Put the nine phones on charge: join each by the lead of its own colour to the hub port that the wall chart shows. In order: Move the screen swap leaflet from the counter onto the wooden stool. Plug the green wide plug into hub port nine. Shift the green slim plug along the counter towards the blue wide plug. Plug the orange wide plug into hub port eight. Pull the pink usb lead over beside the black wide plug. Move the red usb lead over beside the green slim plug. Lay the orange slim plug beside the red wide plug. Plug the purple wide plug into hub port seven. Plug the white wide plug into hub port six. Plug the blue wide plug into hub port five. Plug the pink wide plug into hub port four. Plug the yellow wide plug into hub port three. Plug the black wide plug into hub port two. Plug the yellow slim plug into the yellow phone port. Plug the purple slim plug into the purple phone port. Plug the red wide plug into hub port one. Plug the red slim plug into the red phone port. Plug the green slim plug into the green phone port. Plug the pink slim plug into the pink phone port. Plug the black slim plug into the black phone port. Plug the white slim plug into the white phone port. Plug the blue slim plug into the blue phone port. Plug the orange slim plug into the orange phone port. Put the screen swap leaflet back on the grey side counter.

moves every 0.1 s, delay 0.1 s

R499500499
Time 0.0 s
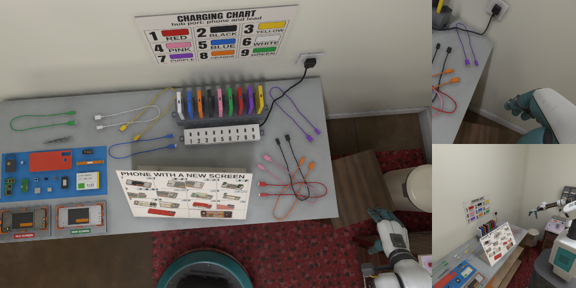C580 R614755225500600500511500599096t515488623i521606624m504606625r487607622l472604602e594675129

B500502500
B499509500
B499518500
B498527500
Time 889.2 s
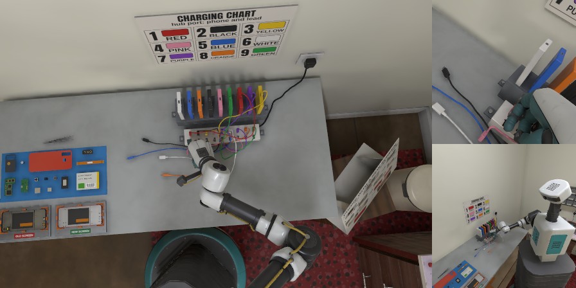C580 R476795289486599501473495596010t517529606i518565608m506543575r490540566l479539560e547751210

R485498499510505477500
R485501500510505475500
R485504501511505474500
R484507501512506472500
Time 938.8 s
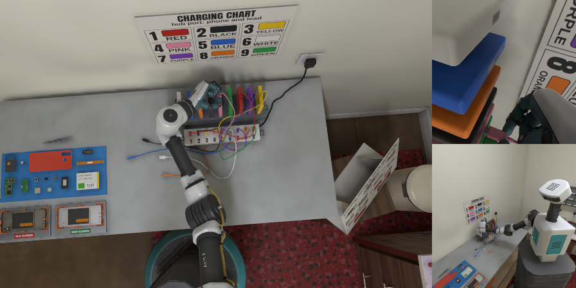C580 R505770336590543500501499600000t517537605i518559607m506545563r490543556l478542551e490750238

R500504499499492499500
R501503498499494500500
hold
hold
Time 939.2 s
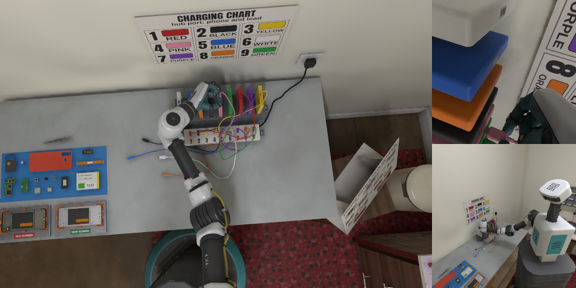C580 R505770336590543506494500600000t517537605i518559607m506545563r490543556l478542551e493752237

hold
R500504499500504500500
R500504499500508500500
R499503499499507500500
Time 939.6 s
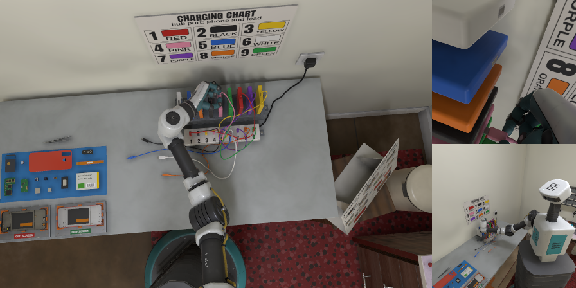C580 R505770336590543501499499600000t517537605i518558607m506545563r490543556l478542551e491750238

hold
hold
R500503497500500499500
hold
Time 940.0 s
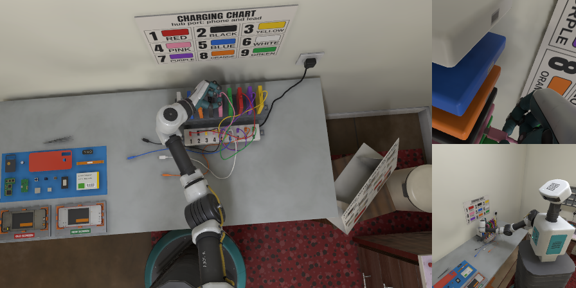C580 R505770336590543498502500600000t517537605i518559607m506545563r490543556l478542551e489749239

R499504497
hold
R500504497500500500500
hold
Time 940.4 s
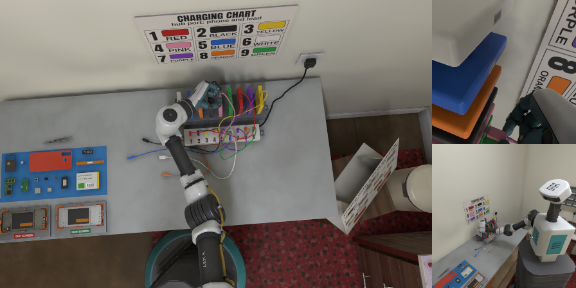C580 R505770336590543499502500600000t517537605i518559607m506545563r490543556l478542551e489750239

R500504498i503486492
Rt502516491i503484490
R500504498500498499500t503520487i505480486
R500504498500497500500t503521486
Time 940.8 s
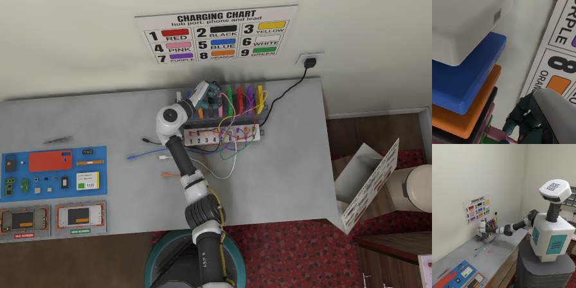C580 R505770336590543499501499600000t518537605i519558607m506545563r490543556l478542551e490750239

R500505498499500500500i504479486
R500505499499505500500
R499506499499508500500
R499506499499508499500
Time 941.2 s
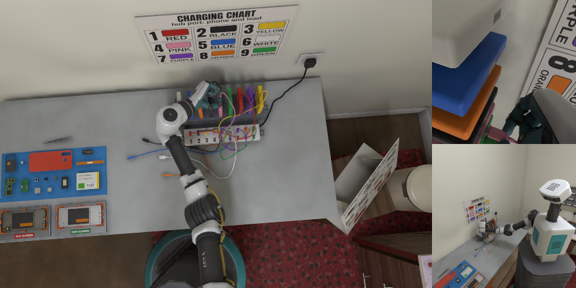C580 R505770336590543497504499600000t517537605i519558607m506545563r490543556l478542551e489749239

R499506498499503499500
R500506497499498500500
R500506497499497500500
R500506497499498500500
